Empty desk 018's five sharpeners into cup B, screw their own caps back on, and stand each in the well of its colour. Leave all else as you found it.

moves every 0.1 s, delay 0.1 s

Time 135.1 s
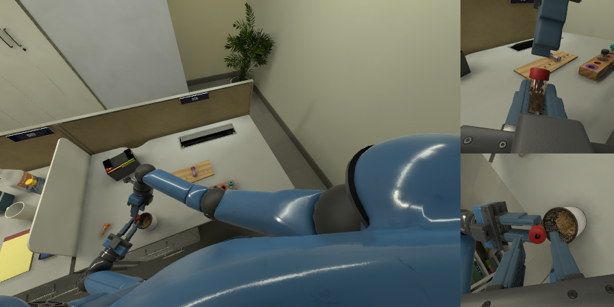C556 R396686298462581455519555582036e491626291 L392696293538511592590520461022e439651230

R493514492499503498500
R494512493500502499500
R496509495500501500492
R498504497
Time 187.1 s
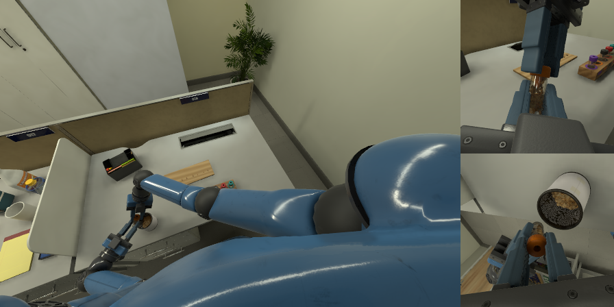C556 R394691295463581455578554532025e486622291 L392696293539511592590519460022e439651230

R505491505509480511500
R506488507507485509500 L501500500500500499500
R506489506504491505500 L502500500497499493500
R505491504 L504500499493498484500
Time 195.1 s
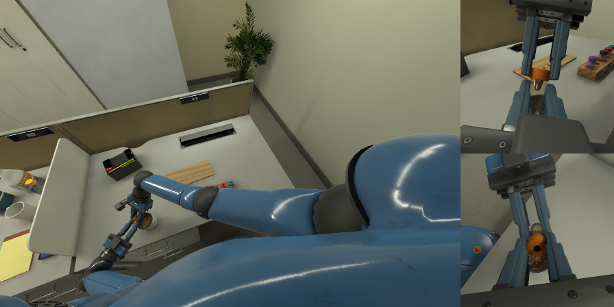C556 R394692294462581455416491554025e486621291 L392696293539510591589519459022e438651230

R500500500479548474500
R500500500480545475500
R500500500487529484500
hold
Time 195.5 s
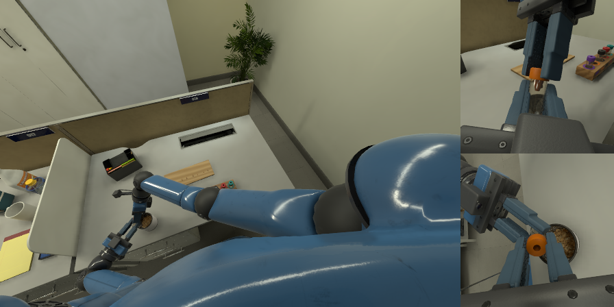C556 R393692294462581455469535588026e486622291 L392697293540511591589518458022e438651230

hold
hold
hold
hold
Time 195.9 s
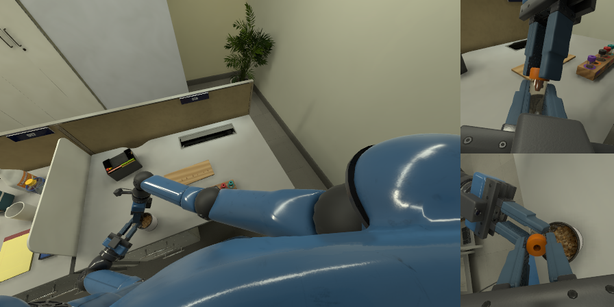C556 R393692294462581455473537589026e486622291 L392697293540511591589518459022e438651230

hold
hold
hold
hold
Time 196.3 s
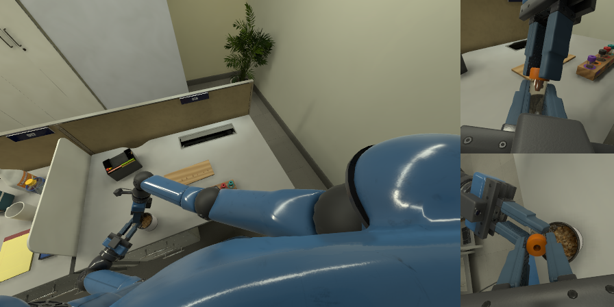C556 R393692294462581455473537589025e486622291 L392697293540511591589518459022e438651230

L500499499501498501521
hold
hold
hold
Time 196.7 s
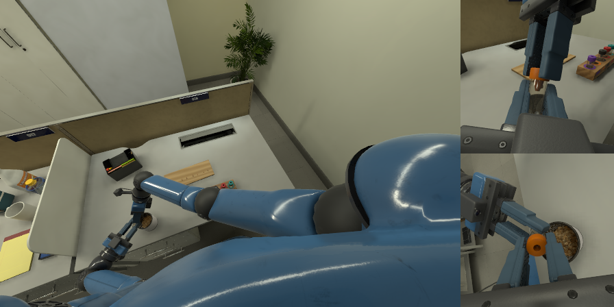C556 R393692294462581455474537589026e486622291 L392697293540511591589518459030e438651230

R500500500 L500499500501499501500
R500500500500500500500
L499500500
R502498504 L498499496
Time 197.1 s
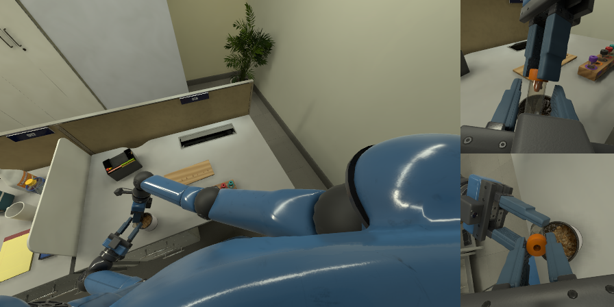C556 R393693294462581455475537589026e486622291 L392696293539511592590519460043e439651230

R505496511 L496496491
R514495520502504496500 L495488487
R525493528505509491500 L494478485
R536491532508513488500 L496476487
